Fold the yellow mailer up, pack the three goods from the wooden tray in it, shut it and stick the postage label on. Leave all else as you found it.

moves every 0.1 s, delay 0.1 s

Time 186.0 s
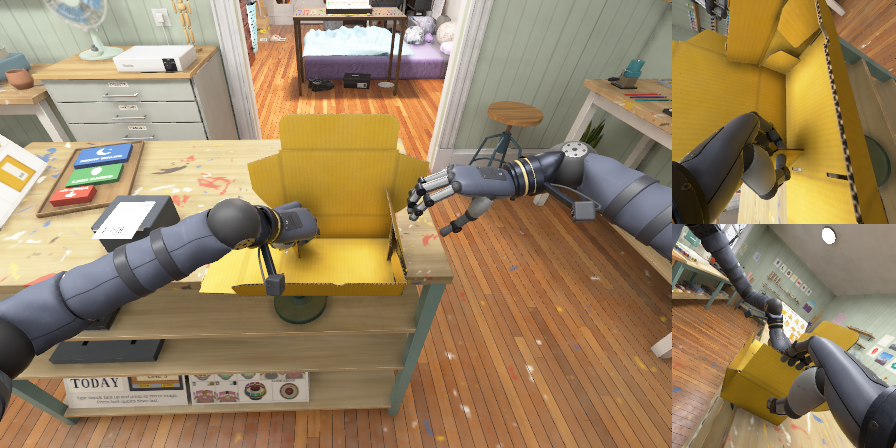C542 R542595354444583499417444498060t515510624i521585625m504586625r488586622l473585610e622571288 L480620366481587545414507450000t513463604i519449607m507455563r490457556l478459551e400590294 E499542

R497519502l499503499
hold
hold
hold
hold
R494504502
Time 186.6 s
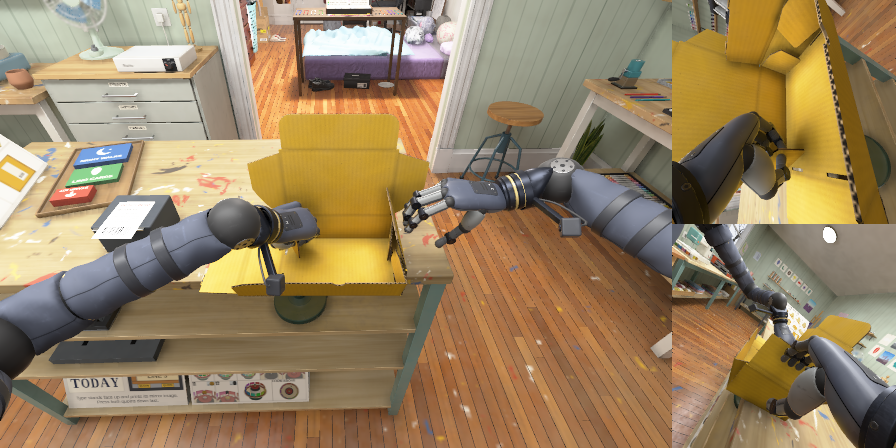C542 R541600354444583499417444498061t515509624i521585625m504585625r488585622l474584611e621575288 L480620366481587545414507450000t513463604i519449607m507455563r490457556l478459551e400590294 E499542

R486506502
R482507502499500498500
R483507501499500496500
R485507501500501493500
R487507500500502490500
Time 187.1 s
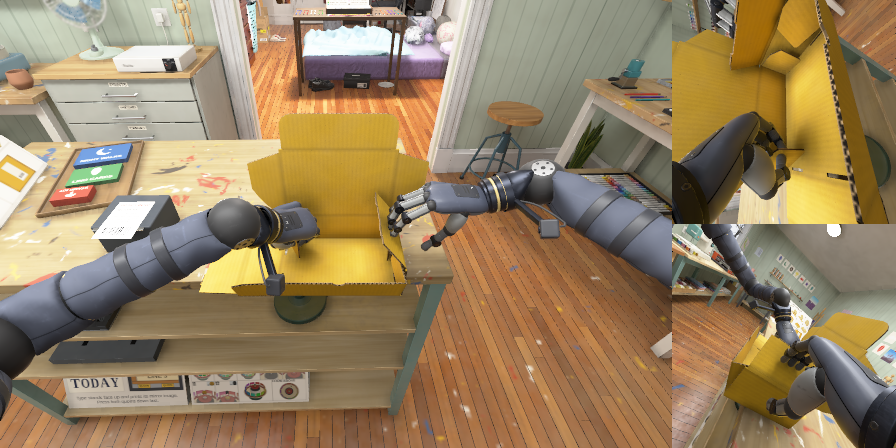C542 R534603354447585499415447499060t515509624i521583625m504585625r488585622l473584611e619575291 L480620366481587545414507450000t513463604i519449607m507455563r490457556l478459551e400590294 E499542

R487507497499506487500
R488508493499509486500i501503500
R491507492500511490500i501504500
R495506491501512494500i501504500e511485490
R497506489502514495500e514486485
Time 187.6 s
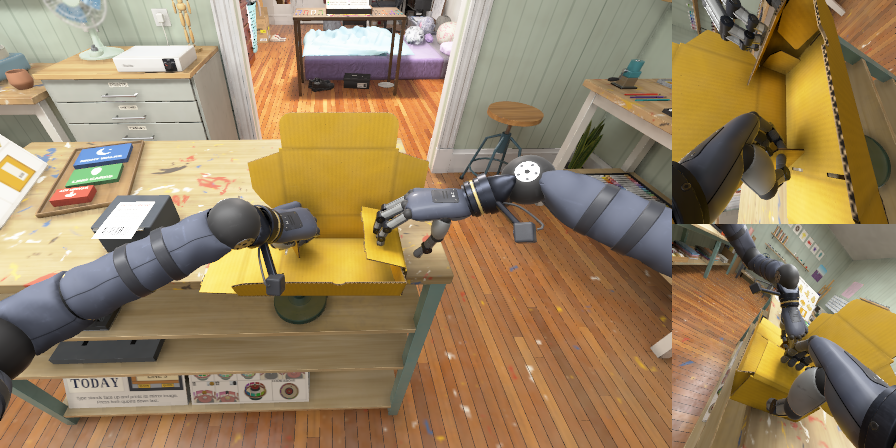C542 R530605351465593506407464512060t515509624i521583625m504585625r488585622l473584611e621570291 L480620366481587545414507450000t513463604i519449607m507455563r490457556l478459551e400590294 E499542

R497506487503517495500i501504500e514485484
R497506485503518496500e513484484
R497507484503517496500i502501501
R496507485503517496500
R496506485502517496500i503496501
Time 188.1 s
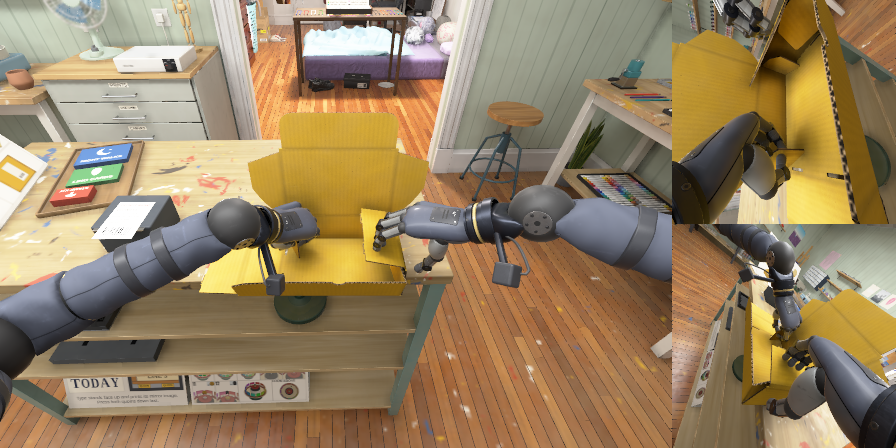C542 R529606344475594522413468538064t515509624i520590625m504585625r488585622l473584611e628561283 L480620366481587545414507450000t513463604i519449607m507455563r490457556l478459551e400590294 E499542

R496506487503516496500i503494501
R496507490504517495500i503492501
R495507492504518495500i502490501
R495507494504517496500i502488501
R495507495504516496500i502487500
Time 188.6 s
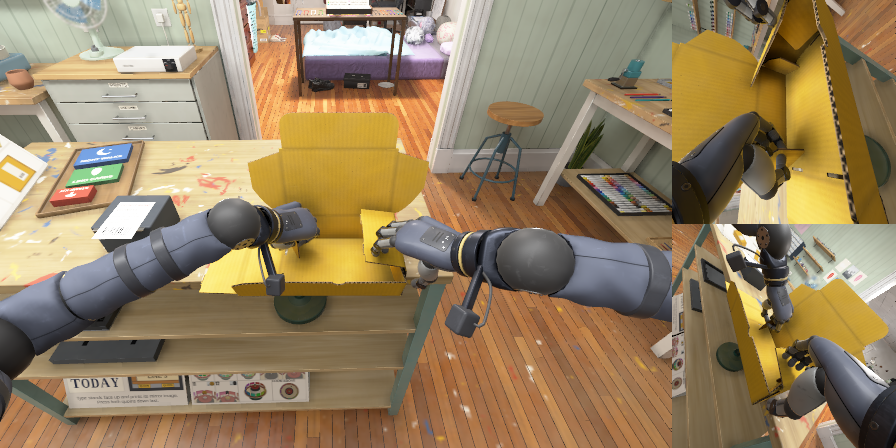C542 R527606339489593536428467561064t515509624i521592625m504585625r488585622l473584611e628564282 L480620366481587545414507450000t513463604i519449607m507455563r490457556l478459551e400590294 E499542

R496507496504514496500i502487500
R497507498503512496500i502486500
R498507500502510496500i502486500
R497507502503511496500e480507521
R496508504504513495500i500486499
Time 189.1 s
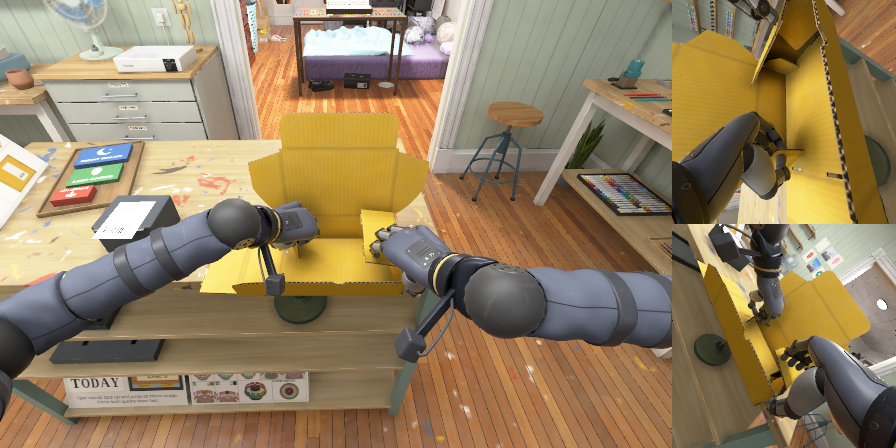C542 R526606337502589546442463573062t515509624i522587626m504585625r488585622l473584611e621570290 L480620366481587545414507450000t513463604i519449607m507455563r490457556l478459551e400590294 E499542

R495509506504514495500
R496510508504513496500
R500510511503509496500i499493500
R502510515501504496500i500497501
R503511518500501497500i500500501
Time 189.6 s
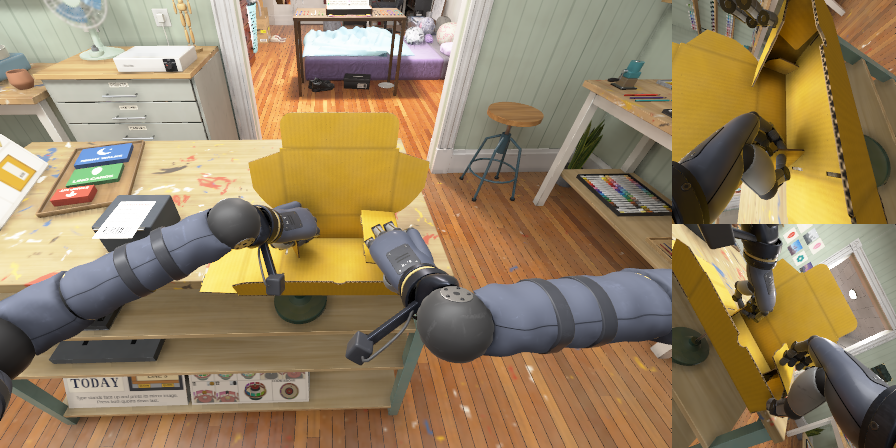C542 R523606340515583554455457578057t515509624i521576624m504585625r488585622l473584611e609575301 L480620366481587545414507450000t513463604i519449607m507455563r490457556l478459551e400590294 E499542

R503511520500501497500i501502501
R502510516t499504500i501504501
R500509510498500498500t500506500i501505501
Rt500508500i502505501
R501508506t500509500i502505500
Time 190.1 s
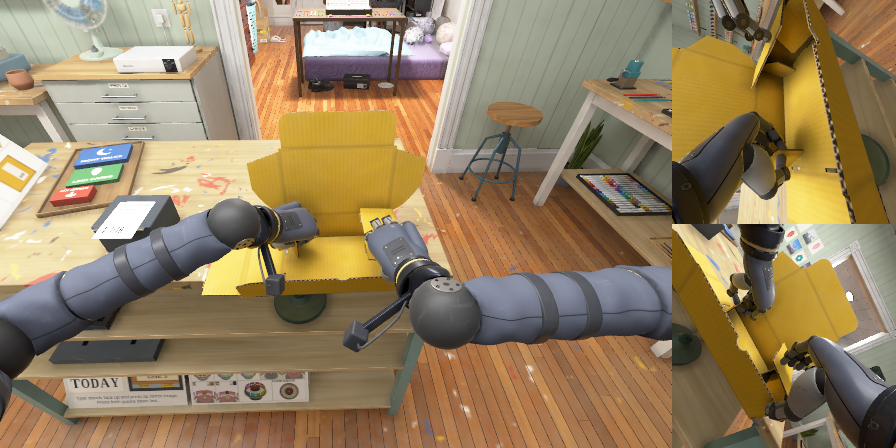C542 R523606345517582555454457578065t515503624i520581625m504585625r488585622l473584611e608576302 L480620366481587545414507450000t513463604i519449607m507455562r490457556l478459551e400590294 E499542

R501507505499500500500t501510500i503503500
R503504503504500502500t501511500i503503500
R505502500509501505500t501511501
R505500498510501506500t500508500
R504499499507500504500t500505500e505502494
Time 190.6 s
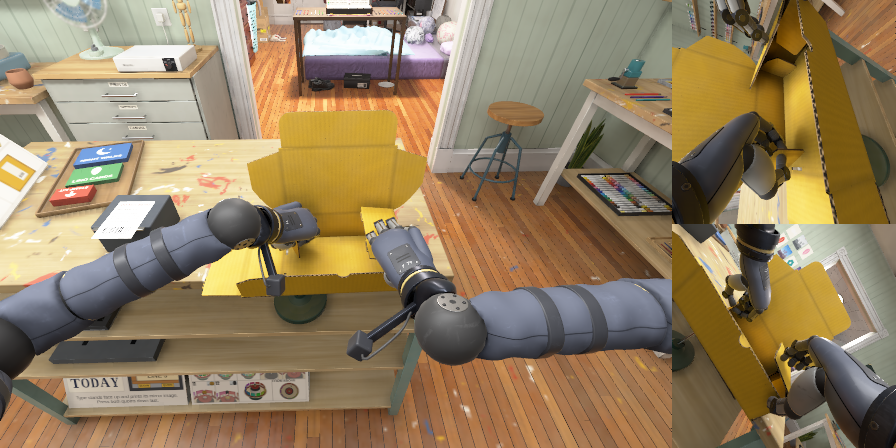C542 R524607344513577562458448574059t515512624i523586625m504585625r488585622l473585610e610578299 L480620366481587545414507450000t513463604i519449607m507455562r490457556l478459551e400590293 E499542

R502500501504500502500t500502500
R501500503502501501500i499499500
R501501504t499499500i499498500
R501501505501500501500t499498500l499503499
R501502508t499498500i499498500
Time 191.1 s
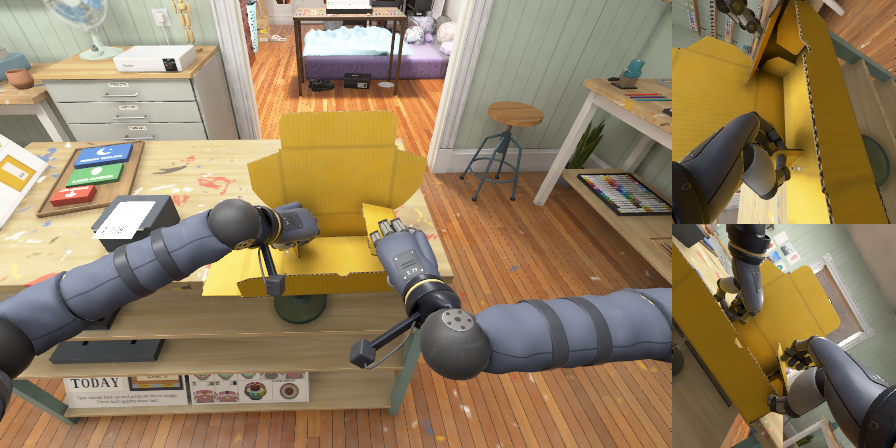C542 R525606344511574567460442571057t515513624i522586625m504585625r488585622l473585610e611579298 L480620366481587545414507450000t513463604i519449607m507455562r490457556l478459551e400590294 E499542

R502502511t499498500
R501501509500500500500t499498500
Rt499498500
hold
hold
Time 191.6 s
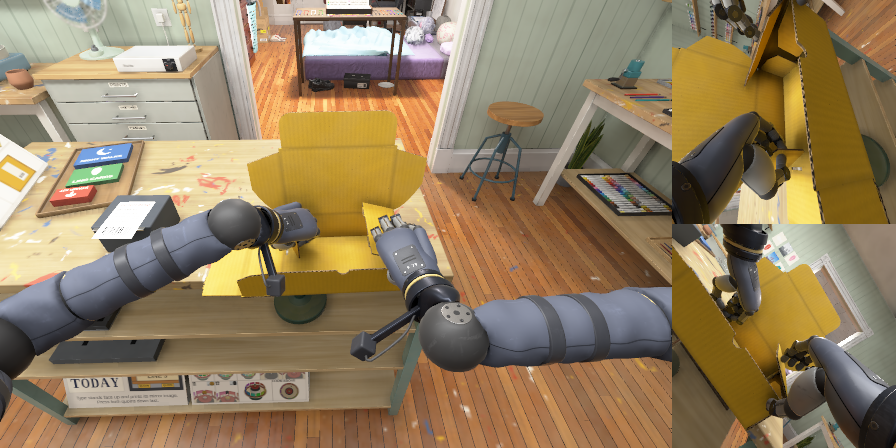C542 R525606346510573567460441570062t515508624i521584625m504585625r488585622l473584611e611579297 L480620366481587545414507450000t513463604i519449607m507455562r490457556l478459551e400590294 E499542

R500505505495500496500t499501500i500501500 Lt507479487i505520484
R500507507489499491500 Lt506483490i504517487
R499508507486498489500 Lt506485492i503515489
R499509507485499489500t499502500 Lt506486493i503514490
R499510506486499488500i501498500 Lt506488494i503513491
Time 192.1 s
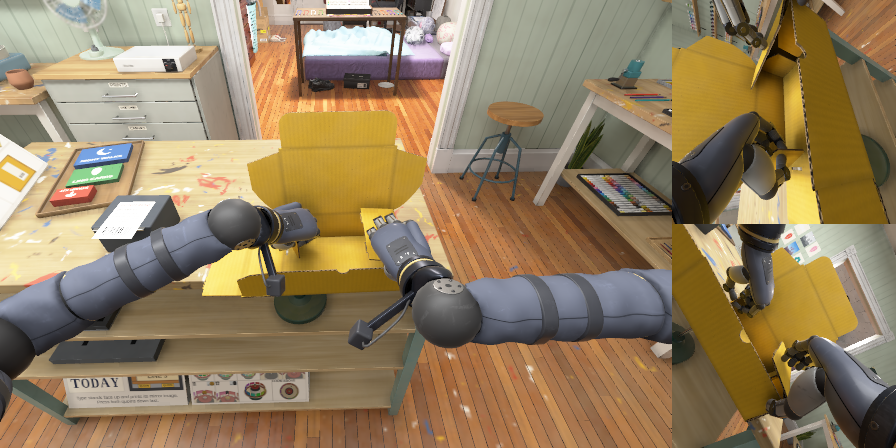C542 R525608347519581556453457577063t515508624i521586625m504585625r488585622l473584611e609576300 L480620366481587545414507450000t513463604i519449607m507455562r490457556l478459551e400590294 E499542

R499510506488499487500e485486514 L501515499t505488495i502512492
R498510505489500486500t499502500 L500511499t505488495i502511493
R498510505489500486500 L500507499t505489495i502510494
R498510504490501485500i500498500 L500503499
R499510503492502484500t500503500 L501500499
